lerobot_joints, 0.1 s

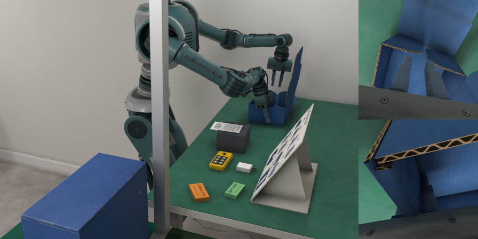R joints 62 5 -90 81 43 -83 93, 476 30 25, 33 -8 -94, 23 97 0, 9. L joints 57 38 -55 83 65 -104 -62, 509 259 118, -8 2 -100, 99 -11 -8, 22. Torso joints 437. Base. Camera 381 -1748 753, -15 91 -39, 99 17 0
{"right_j1.pos": 62.1, "right_j2.pos": 5.4, "right_j3.pos": -90.3, "right_j4.pos": 80.6, "right_j5.pos": 43.1, "right_j6.pos": -83.5, "right_j7.pos": 92.7, "right_grip.pos": 9, "left_j1.pos": 57.5, "left_j2.pos": 38.3, "left_j3.pos": -54.6, "left_j4.pos": 82.8, "left_j5.pos": 64.8, "left_j6.pos": -103.5, "left_j7.pos": -61.6, "left_grip.pos": 20, "t1.pos": 437.1, "forward.pos": 0.0, "left.pos": 0.0, "turn_left.pos": 0.0}

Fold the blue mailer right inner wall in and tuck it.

{"right_j1.pos": 61.9, "right_j2.pos": 8.3, "right_j3.pos": -90.4, "right_j4.pos": 83.2, "right_j5.pos": 42.3, "right_j6.pos": -83.3, "right_j7.pos": 92.6, "right_grip.pos": 6, "left_j1.pos": 57.5, "left_j2.pos": 37.5, "left_j3.pos": -52.3, "left_j4.pos": 81.1, "left_j5.pos": 63.3, "left_j6.pos": -102.9, "left_j7.pos": -50.2, "left_grip.pos": 20, "t1.pos": 437.9, "forward.pos": 0.0, "left.pos": 0.0, "turn_left.pos": 0.0}
